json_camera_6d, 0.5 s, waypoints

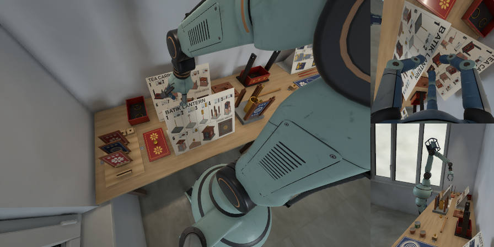R -25 -113 566, -9 39 92, -35 -87 34, 36, tips 0 -26 146, 22 13 146, -23 13 146. Base. Head -32 57. Camera 1550, 0 -54 -84
{"arm": {"position": [-0.025, -0.113, 0.566], "rotation": [-0.933, 0.290, -0.211, -0.348, -0.874, 0.338], "gripper": 0.036, "thumb": [0.000, -0.026, 0.146], "index": [0.022, 0.013, 0.146], "middle": [-0.023, 0.013, 0.146]}, "base": [0.000, 0.000, 0.000], "head": [-0.559, 1.000]}

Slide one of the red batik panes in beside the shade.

{"arm": {"position": [-0.203, -0.020, 0.546], "rotation": [-0.915, 0.243, -0.324, -0.347, -0.882, 0.320], "gripper": 0.036, "thumb": [0.000, -0.026, 0.146], "index": [0.022, 0.013, 0.146], "middle": [-0.023, 0.013, 0.146]}, "base": [0.000, 0.000, 0.000], "head": [-0.557, 0.999]}
